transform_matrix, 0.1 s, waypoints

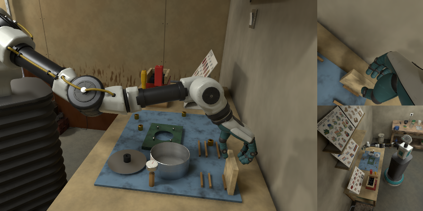R 464 -738 116, -1 0 -100, 73 -68 -1, 29, tips 15 25 124, 21 69 125, 4 69 125, -13 69 122, -28 71 109. Base. Camera -64 -1005 505, 60 69 -40, 77 -64 3
matrix: 0.681 0.732 -0.006 0.464 0.732 -0.681 0.003 -0.738 -0.002 -0.006 -1.000 0.116; gripper: 0.029; thumb: 0.015 0.025 0.124; index: 0.021 0.069 0.125; middle: 0.004 0.069 0.125; ring: -0.013 0.069 0.122; little: -0.028 0.071 0.109
base: 0.000 0.000 0.000

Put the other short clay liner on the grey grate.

matrix: 0.673 0.739 0.001 0.466 0.739 -0.673 0.004 -0.739 0.003 -0.002 -1.000 0.102; middle: 0.004 0.068 0.125
base: 0.000 0.000 -0.001
